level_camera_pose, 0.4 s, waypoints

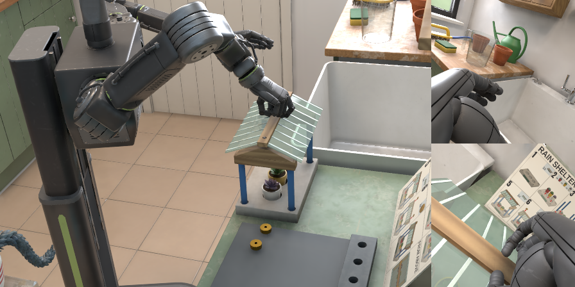R 80 819 1395, 0 100 3, 94 1 -33, 11, tips 15 22 91, 15 54 92, 5 38 53, -9 35 47, -18 35 43. L 67 837 1845, 70 43 -58, -68 12 -73, 81, tips 13 10 103, 18 -89 104, 3 -90 105, -11 -90 102, -24 -88 86. Base. Camera 1043, -5 53 84, 100 8 0
R520705599500600503594501467011t500500500i500500500m500500500r500500500l500500500 L517709711570543442432512427081t500500500i500500500m500500500r500500500l500500500 B500500500

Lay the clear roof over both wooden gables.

R520708598500600503594501467000t501510496i501490495
